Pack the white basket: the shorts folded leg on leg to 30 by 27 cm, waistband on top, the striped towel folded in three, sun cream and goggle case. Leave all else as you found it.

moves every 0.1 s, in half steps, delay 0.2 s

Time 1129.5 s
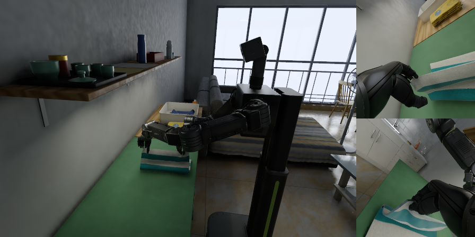C521 R512652503489597478461476411000t513534605i519544606m503544607r489539603l477540592e570633586 L457647504492600500540503409048t513492605i518431605m503431605r489430602l477428592e517591427

R497498438506500498500 L488498443504496502500i498496500
R499500450504500499500 L490498452504496502500
R502498460 L492498463i498495500
R503500475502500499500 L494498477i497495500m500500499
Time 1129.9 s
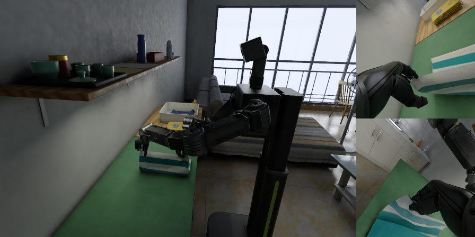C521 R510651492492598483460481410000t513534605i519544606m503544607r489539603l477540592e566635576 L455647493492600502542506409048t513492605i519432605m504430605r489430602l477428592e520591421

L497498490i497494500
hold
Li497493500
Li497492500
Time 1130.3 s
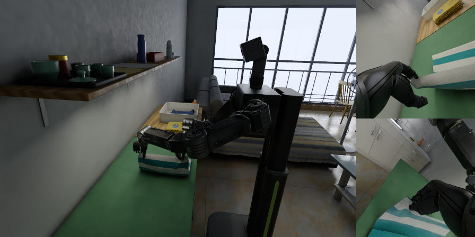C521 R510651486492598484460483410000t513534605i519544606m503544607r489540603l477540592e563635571 L454647489491600504542507410048t513492605i518433605m504429605r489430602l477428592e521592418

Lm500502500
hold
R505500503 L500498503i497492499m500503500
R505502509 L502500509
R508504517 L504502518i497491499
R509506528 L508506529m501503500
R511510537 L511510540
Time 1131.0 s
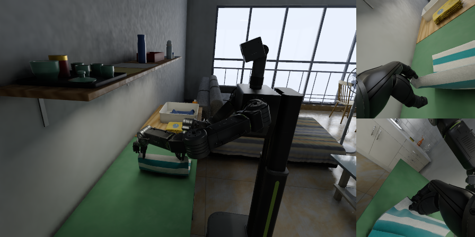C521 R510651486492598484460483410000t513534605i519544606m503544607r489540603l477540592e563635571 L454647488491600503542507410048t513492605i518432605m503429605r489430602l477428592e521592418

R511514547502500499500 L514516550i498491500e486500531
R512518551 L515520554m501503500e486504537
R512522554 L513524556497498500500
R514522553502500499500 L513526556
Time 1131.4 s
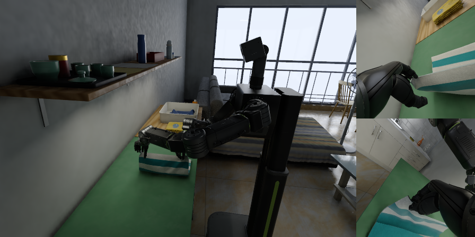C521 R511652491492598484460483410000t513534605i519544606m503544607r489540603l477540592e566635575 L455649493491600503542507410049t513492605i517431605m503429605r489430602l477428592e520592420

R512526551503500498500 L512528554m501504499
R512528551 L512532554497500500500m501505499
R513532549503500498500 L511534553
R511536547503500498500e521496537 L510538551496500501500
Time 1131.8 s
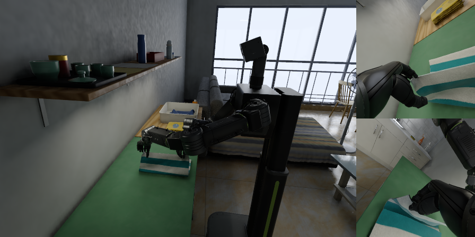C521 R512655499493599486460484410000t513534605i519544606m503544607r489539603l477540592e570635581 L457653501492600502542505410050t513492605i517429605m503429606r489430602l477428592e518593426

R511538547506500498500 L509540547i498494500
R512542544 L510542545496498501500
R512542544506500498500 L509544544496498501500m501505499
R512544541505500496500 L509546544
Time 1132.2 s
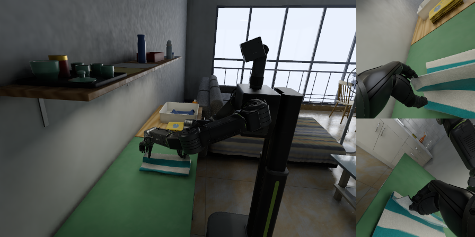C521 R513661506494599487460486410000t513534605i519544606m503544607r489539603l477540592e573635586 L458659509492600500542504409050t513492605i517429605m503429606r489430602l477428592e517596433

R511542543506500495500 L509544544495500504500i499494499
R511542543506500495500 L508544542
R511540540508500497500 L508542539495500504500
R510538535508500497500 L507538535m500504499
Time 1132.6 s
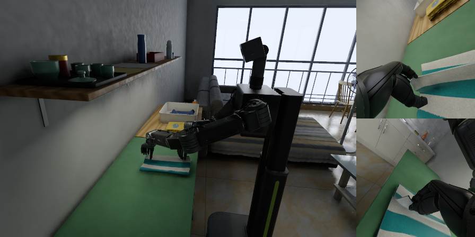C521 R514667513495599490460489409000t513534605i519544606m503544607r489539603l477540592e577634590 L459666516492600498542502409049t513492605i517430606m504430605r489430602l477428592e517600441

R508532529 L506530531i499493500
R507524522506500498500 L506524523
L504514512498498501500
L502506506i499493500
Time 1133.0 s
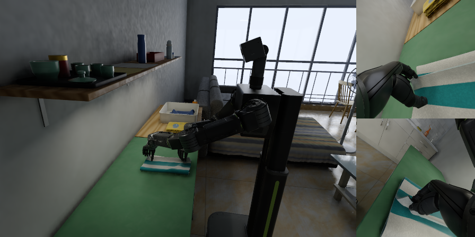C521 R515673518497600494459493409000t513534605i519544606m503544607r489539603l477540592e579634592 L460672522491600496542500409048t513492605i517431605m503431605r489430602l477428592e518603448

hold
hold
R504502502 L502498499
hold
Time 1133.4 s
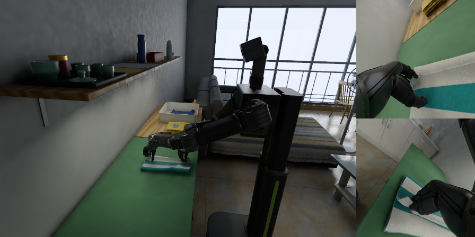C521 R515674520497600495459495409000t513534605i519544606m503544607r489539603l477540592e579634593 L461674524491599496542500409049t513492605i518430605m503431605r489430602l477428592e518604451

Lm500493500r500493500l501496499
Lm500481500r500486500l500486495
Lm500481499r500483498l499484493
Lm501484499r500486498l498486493
Lm501488499r500489498
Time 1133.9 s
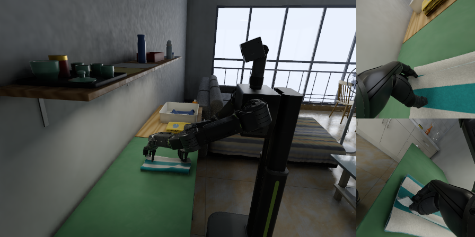C521 R515675520497600496459495409000t513534605i519544606m503544607r489539603l477540592e579634593 L461675524491599496543500410056t513492605i518427606m503418606r489420603l477419589e518604451

R503500500 Lr500493499
Lr500494499
hold
hold
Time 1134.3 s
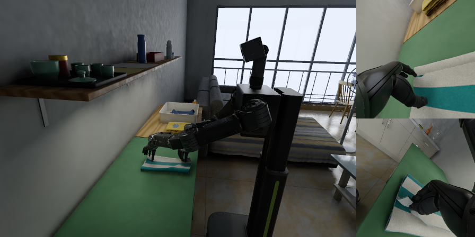C521 R516675520497600496459495409000t513534605i519544606m503544607r489539603l477540592e580634593 L460674524491599496543500410066t513492605i517424605m504403605r489406600l475409584e518604451

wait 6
R501498502t507543469i496473484m502484490 L503494500t500505500i501502500m500523501r500518502l501511506
R502498503498500501500t503529483i498485493m501494495r499509502l497508502 L503490500499502498500t500506500i501501500m500521501r500518503l501510506
R503496508t500497499i499512501m500516500r497526502l496523502 L503486500
R503496508t500471500i500529500m501525500r500535500l500532500 L503484500498502497500r500506500l501506502e495486507
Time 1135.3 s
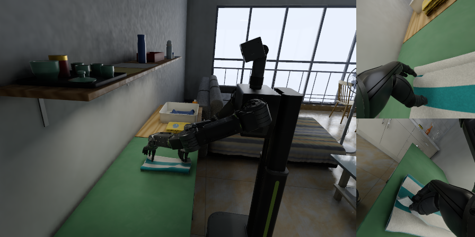C521 R516675520497600496459495409000t513534605i519544606m503544607r489539603l477540592e580634593 L460674524491599496543500410064t513492605i517424605m504408605r489408601l475411585e518604451

R503496508497500500500t500465500i502527499m501529499r500524499l503526498 L504484502
R503496508i501523497r502511498l503516497 L503484500498500497500
R503496508t500488499i500509499r501506498l502507498 L504486502
R503496508498500501500m500502500 L503484500498500497500
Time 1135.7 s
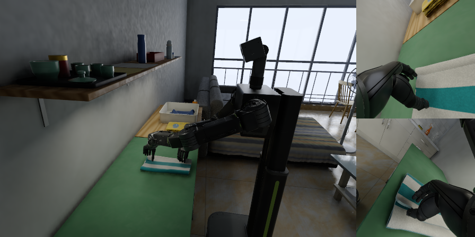C521 R516675521497600495460494409028t513522605i517562607m503562607r488567604l474566594e580634594 L460673524492600495542499409061t513497605i518425605m504424606r489423603l477422591e518602451

R502496506l500502499 L503486500498502497500
R503496508497500502500i500499500 L503484500498502497500
R503496508 L503486500499502496500
R503496508 L504486502
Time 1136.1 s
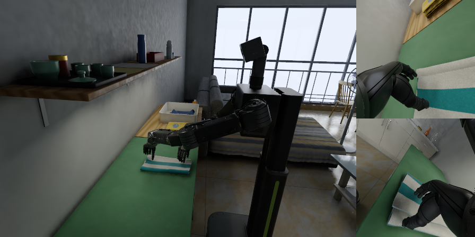C521 R516674522497600494460493409061t513502604i518576606m504576605r489575602l477577591e581633595 L461671524493600494542497409061t513497605i518425605m504424606r489424602l477426592e517601451

R504494505498500501500 L505488503498502497500
R502490503498500501500 L505490506
R504484505497500502500 L507490512495504497500
R505478506494500502500 L509490518495506497500
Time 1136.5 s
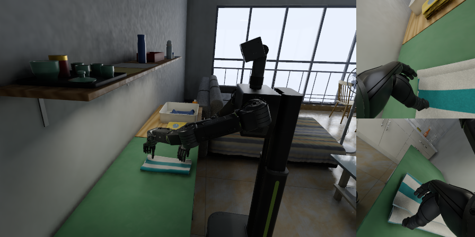C521 R516674524496600492460491409061t513502604i518575606m504576605r489576602l477577591e582633596 L461669525495600493541495409061t513497605i518425605m504424606r489424602l477426592e517600452

R505474506492500503500 L511488524493508495500
R505472506492500503500 L513490526493508495500
R505472506492500503500 L513490526493508495500
R505474506492500503500 L513490526492508496500
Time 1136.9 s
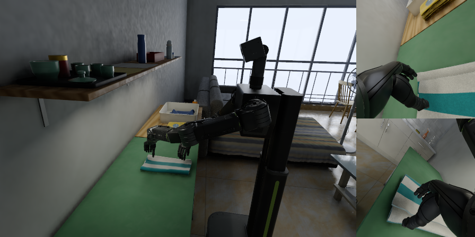C521 R517671524495599490460489409061t513502604i518576606m504576605r489576602l477577591e583632598 L462668526497600491539493408061t513497605i518425605m504424606r489424602l477426592e517599455

R505478506492500503500 L510492523
R504484505e501490514 L508492517496506498500
R502490503
L505496503
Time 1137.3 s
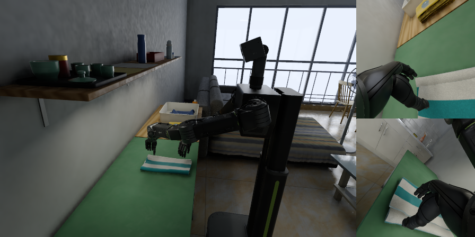C521 R517667526493599486460484410061t513502604i518576606m504576605r489576602l477577591e585631600 L463666531499599486534487407061t513497605i518425605m504424606r489424602l477426592e517598461

R502496499
hold
hold
hold
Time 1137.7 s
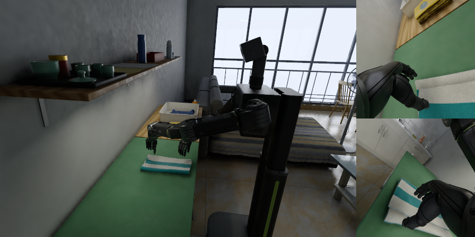C521 R517666526493599484460483410061t513502604i518576606m504576605r489576602l477577591e585630602 L464666532500599486532486406061t513497605i518425605m504424606r489424602l477426592e517598463

R502504499 L503504498498500501500
R502512499 L503510500498502501500
R502524499 L505522503498504504500
R502534499 L508532507498504504500
R500542500 L511540507497506505500
R500544500 L511544507497506505500
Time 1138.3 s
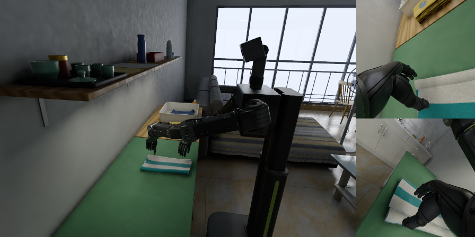C521 R517667526493598484460483410061t513502604i518576606m504576605r489576602l477577591e585630601 L464667533499599485532486406061t513497605i518425605m504424606r489424602l477426592e518599464

R500546500 L512544509496506508500
R502546499 L511544507498506507500
R502538499 L508536507497504505500
R503530500 L508528504498504504500
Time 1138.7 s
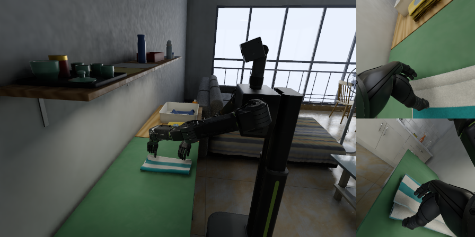C521 R517674526493599484460483410061t513502604i518576606m504576605r489576602l477577591e586632600 L465674534496599483529485406061t513497605i518425605m504424606r489424602l477426592e520602468

hold
L504506499
hold
hold
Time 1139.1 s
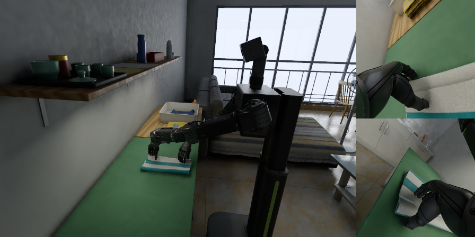C521 R517679527493598484460483410061t513502604i518576605m504576605r489576602l477577591e587633598 L466679535493598482528485405061t513497605i518425605m504424606r489424602l477426592e522605471

Rt500501500
hold
Rt500503500i500498500m500497500r500497500l500494501 Lt500498500i500503500m500503500r500503500l500501500
R500500497498500501500t500505500i500496500m500495500r500495500l500492501 L503500498498500501500t500496500i500505500m500505500r500505500l500504500
R499500496i500496500r500495500l500493501 L503500495497500500500i500505500r500505500l499503500
R498500494497500502500t500505500i500495500m500495500r500495500l500494500 L505500493t500496500i500505500m500505500r500505500l499500499
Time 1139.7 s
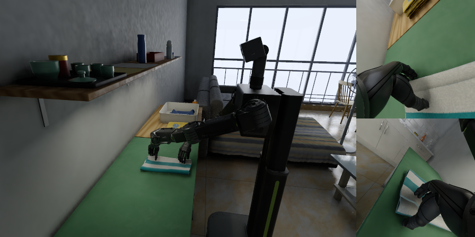C521 R517679527493599485460483410061t513503604i518576605m504576606r489576602l477577591e587633598 L466679535493598482527485405061t513498605i518425605m504424606r489424602l477426592e522605472

R499500493t500505500i500495500m500495500r500495500l500495500 L504502492496500498500t500496500i500505500m500505500r500505500l499498498
R499500493496500501500t500505500i500495500m500495500r500495500l500495500 L504502492t500496500i500505500m500505500r500505500
R499500493t500505500i500495500m500495500r500495500l500495500 L505502491496500498500t500496500i500505500m500505500r500505500l499493498
R499500493t500505500i500495500m500494500r500495500l500495500 L504502489t500496500m500506500r500505500
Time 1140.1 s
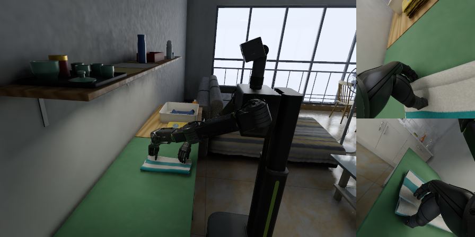C521 R517679526492598483460482410051t513507604i518571605m504570606r489569602l477566592e587633598 L466679535493598481527484405051t512494605i517430605m504431606r489431602l477431593e522605472

R498500491497500502500t500505500i500495500m500494500r500495500l500495500 L504502489494500499500t500495500m500506500r500505500l500496500
R498500491t500505500i500495500m500494499r500495500l500495500 L504502489m500506500r500505500
R498500491497500502500t500505500i500495500m500494499r500495500l500495500 L506504488t501495500m500506500r500505500
Rt500505500i500494500m500494500r500495500l500495500 L506504488t501495500m500506500r500505500
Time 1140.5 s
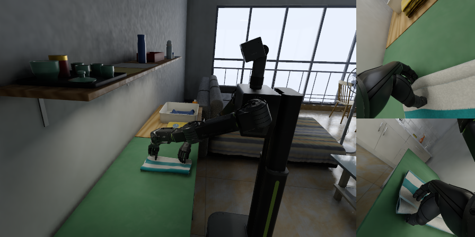C521 R517680525492598482460480410042t513511604i518566606m504566606r489564602l477561592e587633598 L466679534493598480527482405045t512491605i517430605m504436606r489436602l476424591e522605472

R498500491497500500500t500505500i500494500m500495500r500495500l500495500 L504504486496500498500t500495500i501501500m500506500r500505500
R498500491498500501500t500505500i500494500m500495500r500495500l500495500 L506504485t500495500m500506500r500505500
R498500491497500502500t500505500i500493500m500494500r500495500l501495500 L506504485t500495500i501501501m499506500r500505500
R498500491t501506500i500493500m500494500r500495500l501495500 L506504485494500499500t500495500i500501501m499506500r500505500
